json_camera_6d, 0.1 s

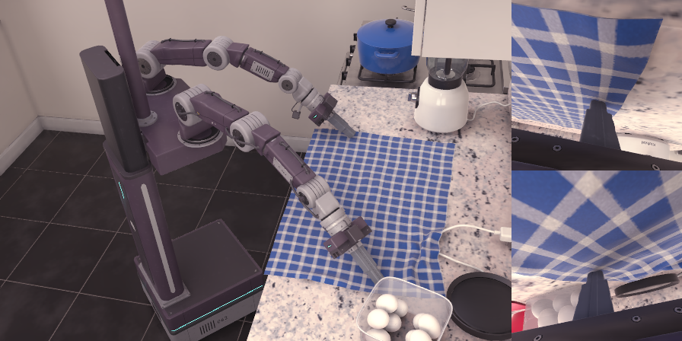R 298 262 1424, 58 80 -14, 75 -47 46, 0. L 311 -123 1901, 76 64 11, 41 -60 69, 0. Camera 1139, -10 -78 -62
{"right": {"position": [0.298, 0.262, 1.424], "rotation": [-0.303, 0.373, 0.877, 0.754, -0.468, 0.460], "gripper": 0.000}, "left": {"position": [0.311, -0.123, 1.901], "rotation": [-0.506, 0.477, 0.719, 0.407, -0.603, 0.686], "gripper": 0.000}}

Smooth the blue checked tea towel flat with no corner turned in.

{"right": {"position": [0.295, 0.265, 1.423], "rotation": [-0.305, 0.371, 0.877, 0.755, -0.467, 0.460], "gripper": 0.000}, "left": {"position": [0.311, -0.122, 1.904], "rotation": [-0.512, 0.473, 0.717, 0.406, -0.603, 0.687], "gripper": 0.000}}
